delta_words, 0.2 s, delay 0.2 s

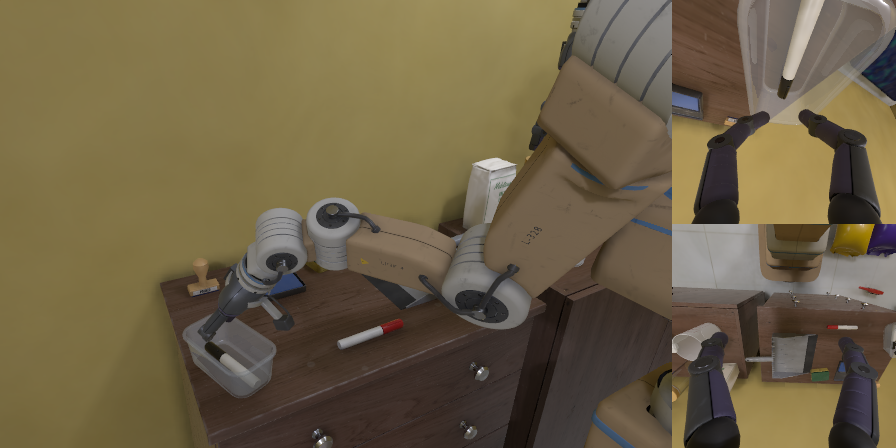R 360 160 678, 0 100 0, -88 0 -47, 126, tips 0 -74 146, 0 74 147. L -185 455 590, -49 81 31, -47 6 -88, 33, tips 0 25 146, 0 -25 147. Camera 1333, 0 42 91, 100 -1 0

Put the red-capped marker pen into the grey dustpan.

R right 0 tipaway 0 L right 51 up 22 away 11 tipaway 5 ccw 8 tipright 16 open 11t500505500i500494500
